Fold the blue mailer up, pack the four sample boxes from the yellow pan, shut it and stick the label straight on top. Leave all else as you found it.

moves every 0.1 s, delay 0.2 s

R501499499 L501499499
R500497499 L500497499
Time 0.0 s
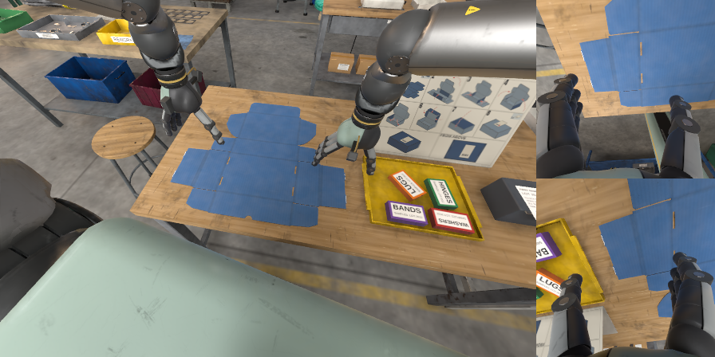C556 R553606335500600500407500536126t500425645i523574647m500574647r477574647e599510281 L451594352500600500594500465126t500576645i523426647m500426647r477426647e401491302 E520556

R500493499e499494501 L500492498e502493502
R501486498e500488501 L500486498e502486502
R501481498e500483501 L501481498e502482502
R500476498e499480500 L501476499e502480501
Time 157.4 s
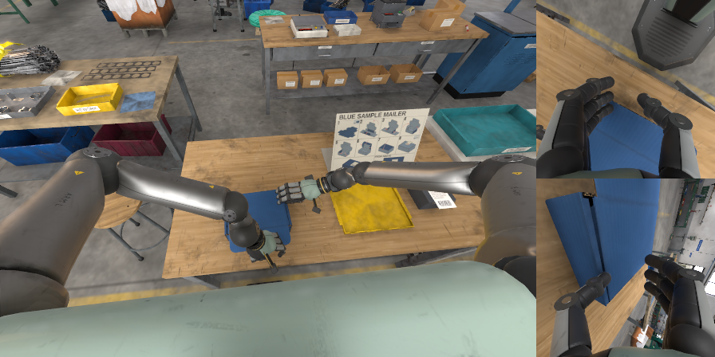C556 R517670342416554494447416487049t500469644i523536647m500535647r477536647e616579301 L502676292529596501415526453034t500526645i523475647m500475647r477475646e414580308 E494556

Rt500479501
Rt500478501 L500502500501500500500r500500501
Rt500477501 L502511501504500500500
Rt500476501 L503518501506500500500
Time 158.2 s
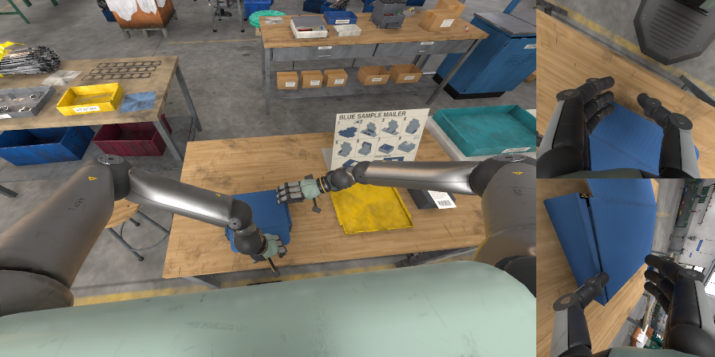C556 R517669342416554494447416487052t500466645i523536647m500535647r477536647e616578301 L504684293524597508414525456034t500526645i523475647m500475647r477476646e420585308 E494556

L501511500496503513500e540499507
L500512500497502511500
Rt500474499 L499513501499501507500
L498511503499500502500
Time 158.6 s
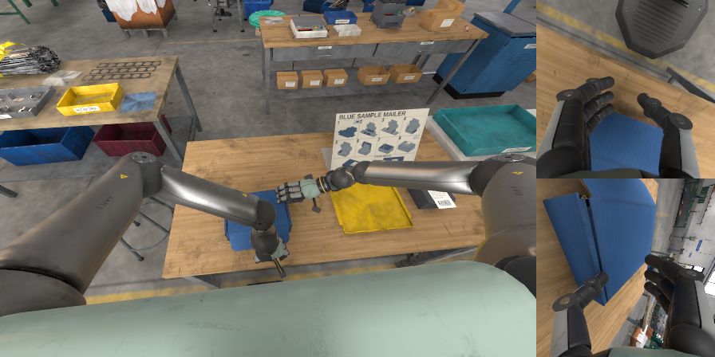C556 R516669342416553494448416487052t500466645i523536647m500535647r477536647e616578301 L504689293507600503409508460034t500526645i523475647m500475647r477476647e435586310 E494556

L497501507500499498500
L496493510502499497500
L496489513503499496500
Rt500475500 L496487514503499495500r500499500
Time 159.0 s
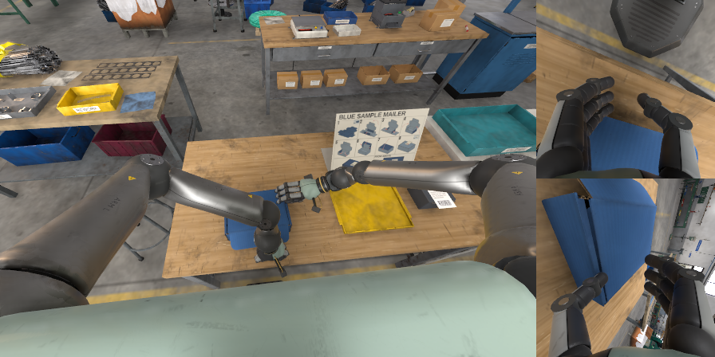C556 R516669342416553494448416487053t500464644i523536647m500535647r477536647e616578302 L503691294508600503409508460034t500526645i523475647m500475647r477475647e434586310 E494556

L496487514502499494500
L496487513502499494500
L496487512503499495500r500499499
L496487511503499495500
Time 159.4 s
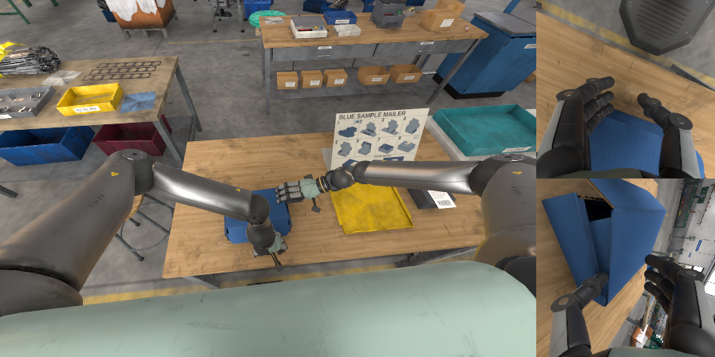C556 R516669342416553494448416487053t500464644i523536647m500535647r477536647e616578302 L503685299516599506410517461034t500526645i523475647m500475647r477475647e426583311 E494556

L496487511502499495500r500500499
L496486511502501494500r500501500
L495485512501506491500e472486496
L493484512500510489500
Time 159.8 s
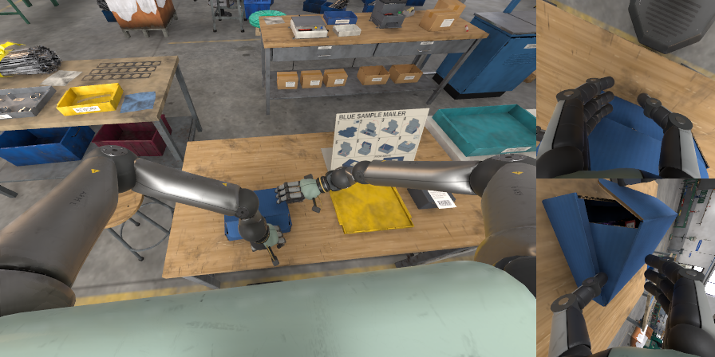C556 R516669342416553494448416487053t500464644i523536647m500535647r477536647e616578302 L502680303523597509411525462034t500526645i523475647m500475647r477474646e418580310 E494556

L492484511500512489500
L493485513499511490500r500501500
L496489515498506493500
R500510495499500498500 L498496514497501497500
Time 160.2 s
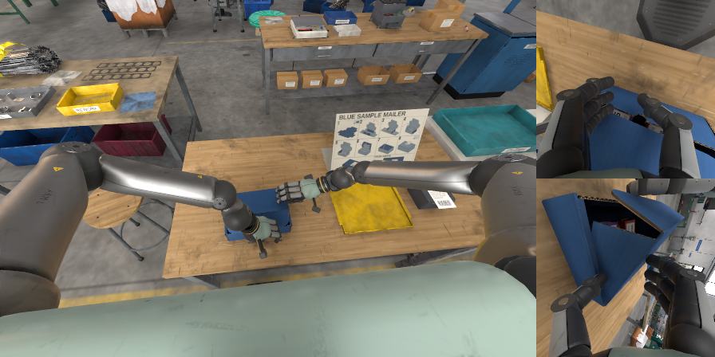C556 R516669342416553494448416487053t500464644i523537647m500535647r477536647e616578302 L500674307538592503410538478034t500526645i523475647m500475647r477476646e405574307 E494556

R499511495500500493500i500498500 L499503507
R497511494501500487500t500476501 L499506501
R496512494502500485500 L499508499
R497512494501500484500 L499509499r500498500
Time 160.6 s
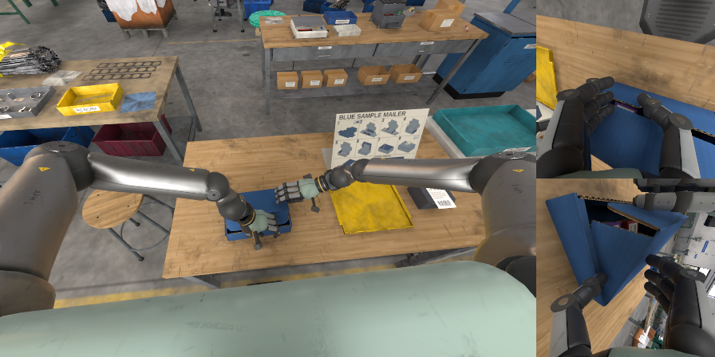C556 R515670342421562495440422486053t500464644i523536647m500535647r477536647e615576303 L499674310541591500411540478034t500526645i523475647m500475647r477477646e404574306 E494556

R497512494501500484500i500498500 L500509498
R498512494501499486500 L500507498
L500504499r500499501
R503513494501500496500t500479500i500498500
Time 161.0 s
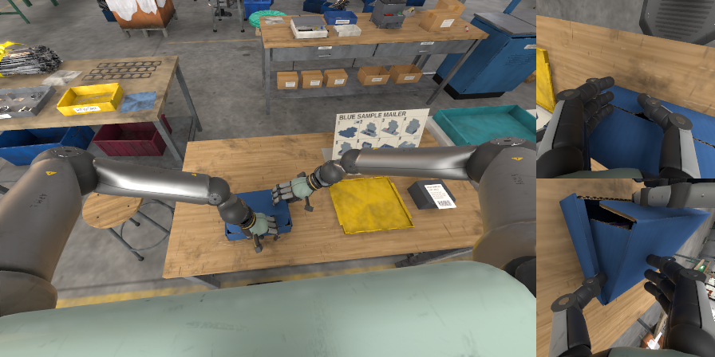C556 R513670342436577496425436484055t500463645i523539646m500535647r477536647e612572308 L500678309541591500411540478034t500526645i523475647m500475647r477475646e405577306 E494556

Rt500497501m500498500r500498500 Lr500500501
Rt500503500i500496501m500497500r500497500
R504512494500499498500t500503500 L499499498500501500500
R502510494i500493501 L497494491500503499500
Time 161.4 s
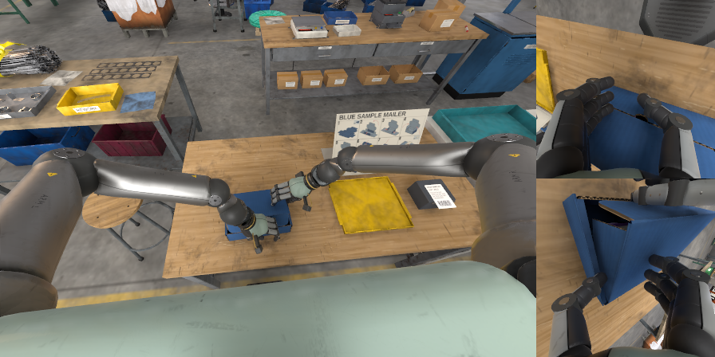C556 R514671342437578497424437484050t500467645i523543646m500534647r477534647e611572308 L500678309541591501411540478034t500526645i523475647m500475647r477475647e404577305 E494556

R500509494501500497500 L493487485500504498500
R499508494502500494500t500496501 L482481483500503498500r500501500e479485493
R497508494502499490500t500495501i500491500m500501500r500501500 L471479487500502499500
R496509494502497485500t500494501 L466482499r500501499
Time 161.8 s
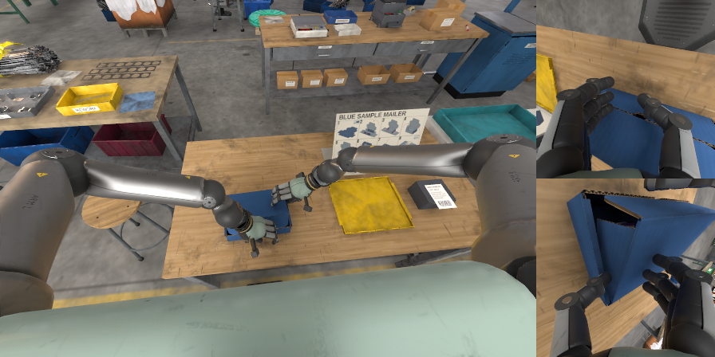C556 R514672341438579496423439485045t500470644i523546646m500533647r477533647e610572308 L496673303543590499411542482034t500526645i523475647m500475647r477475647e398574303 E494556

R495511493503496481500t500494501i500492501 L465487511
R494509495503495480500r500501500e465491524 L465488516
R495508495503495481500t500492502m500501500e463491523 L468490517500500502500
R497509495503496484500t500492502r500501500e467494518 L474497523501500506500
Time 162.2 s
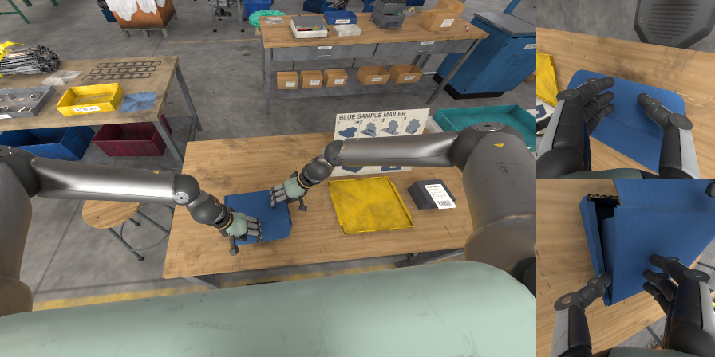C556 R513673340458591495412458480045t500471643i523541646m500533647r477534647e601568316 L481666306543590499411542483034t500526645i523475647m500475647r477476646e385566296 E494556

R499510496505496485500 L479504529502500511500
R499511495506496485500 L481507534504500514500e522488520
R499511496505497486500 L483509534504501514500
R500511497504497487500 L483509533503501514500
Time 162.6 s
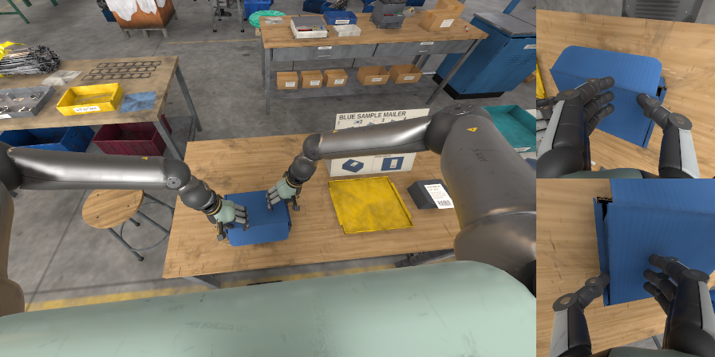C556 R512674340478597498406478474048t500468643i523540646m500534647r477534647e589565323 L471667319530595502406530484033t500526645i523475647m500475647r477476646e388560300 E494556

R500510497504497489500i500499500 L486509528503500514500
R501509497503498492500t500495502i500496500m500501500r500501500 L493511516502500512500
R503509498503499494500t500496501 L499515505500500510500
R504510498503499494500 L502517500499500510500
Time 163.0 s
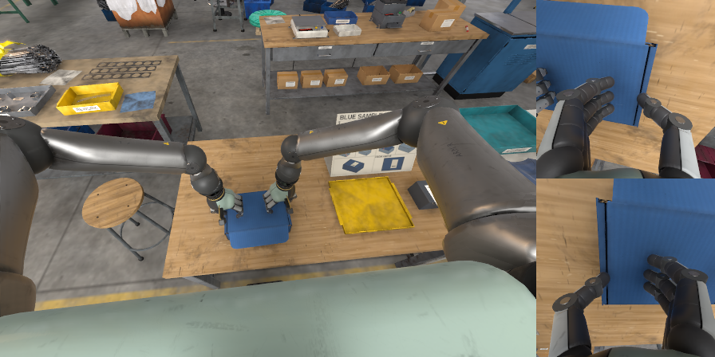C556 R511675339494600501404495471049t500467644i523538646m500534647r477535647e577564327 L465672330511599505402512485033t500526645i523475647m500475647r477476646e399559306 E494556

R505511499503499494500 L503515500499500509500
R505511499502499495500t500498501m500503501 L501510499
Rt500498500i500498502
Rm500503501
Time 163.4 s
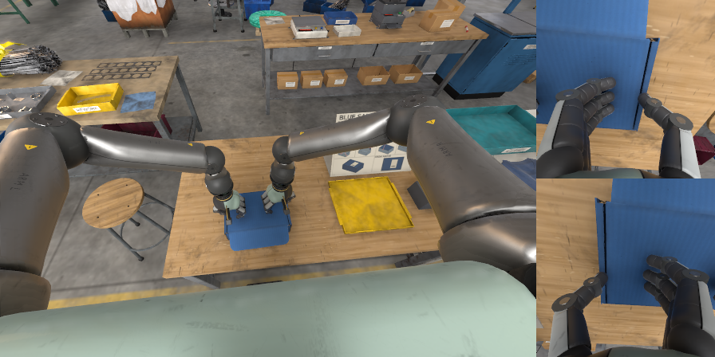C556 R510676340498600503404499471052t500464645i523538645m500534646r477535647e573565328 L465675331501600503401501485034t500528645i523478645m500477646r477476646e408561311 E494556

Ri500497503m500504501 Lt500494499i500499502m500500501r500502500
R506511498502500498500i500496503r500501500 L498505498501500499500t500491497i500501501m500502500r500504499
R506510497501501503500m500505501 L497493499502501492500t500489497m500503500e477494490
R505509497500501505500i500496503 L502483494502502488500t500492498e469488486
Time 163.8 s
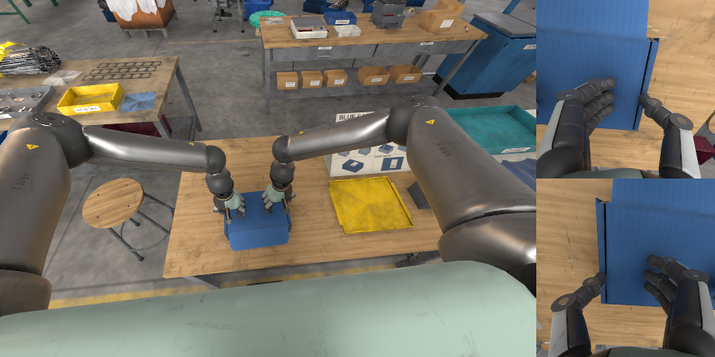C556 R510675340497600502404498471053t500463645i523538645m500533646r477535647e574565328 L465675331502600503401503485031t500525644i523478645m500476646r477477646e407561311 E494556

R504509497501501502500i500496503m500504501 L515481479500499492500t500505502i500497501m500498501r500497501
R503509496t500500501i500495502m500499500 L527488465498495497500r500496501
L533494461498494499500
Rt500501501 L524497473498496500500
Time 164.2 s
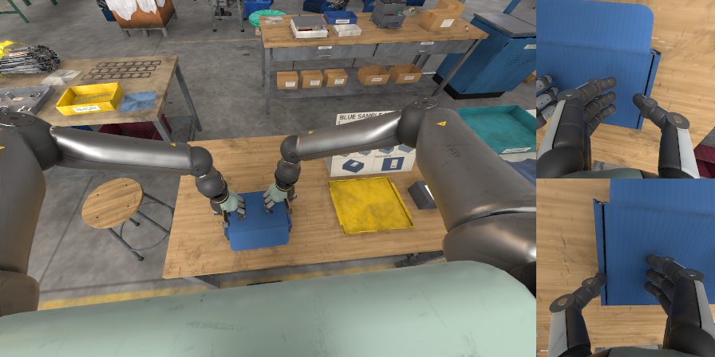C556 R511675339491600501404492472059t500462644i523536647m500538647r477536647e579565326 L471669322514599503403514483028t500523644i523477646m500477646r477477646e401559307 E494556

Ri500497501 L508499490499498500500
R504510497501500499500t500501501
Rt500501501i500497500
hold
